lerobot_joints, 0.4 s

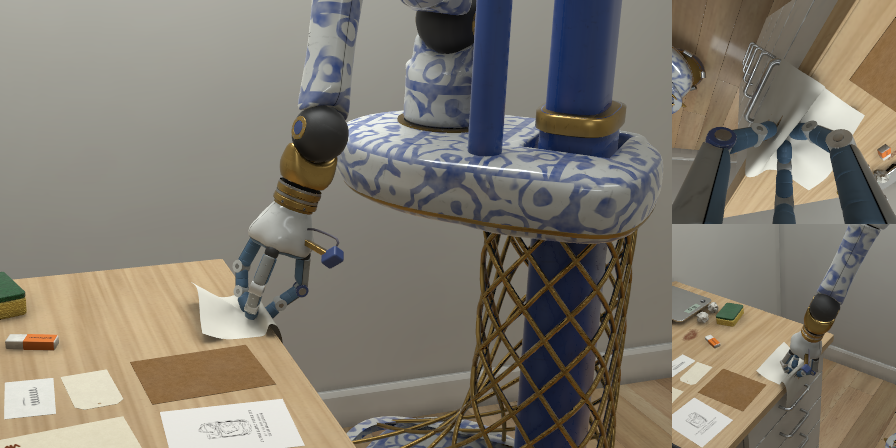R joints -82 51 9 103 -65 23 103, 128 518 771, 25 24 -94, 67 66 35, 15, tips 0 -18 145, 12 8 144, -12 8 144. Torso joints 537. Camera -562 1726 1362, 41 -86 -32, -90 -44 2
{"j1.pos": -82.1, "j2.pos": 51.3, "j3.pos": 9.1, "j4.pos": 103.4, "j5.pos": -65.1, "j6.pos": 22.8, "j7.pos": 102.5, "grip.pos": 11, "thumb_x.pos": 0.0, "thumb_y.pos": -18.1, "thumb_z.pos": 144.8, "index_x.pos": 11.9, "index_y.pos": 8.0, "index_z.pos": 144.3, "middle_x.pos": -12.1, "middle_y.pos": 7.5, "middle_z.pos": 144.1, "t1.pos": 537.3}

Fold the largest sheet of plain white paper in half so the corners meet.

{"j1.pos": -73.1, "j2.pos": 53.2, "j3.pos": 18.5, "j4.pos": 99.6, "j5.pos": -56.3, "j6.pos": 28.7, "j7.pos": 88.0, "grip.pos": 9, "thumb_x.pos": 0.0, "thumb_y.pos": -16.9, "thumb_z.pos": 144.9, "index_x.pos": 11.0, "index_y.pos": 6.0, "index_z.pos": 144.4, "middle_x.pos": -11.1, "middle_y.pos": 6.5, "middle_z.pos": 144.1, "t1.pos": 537.2}
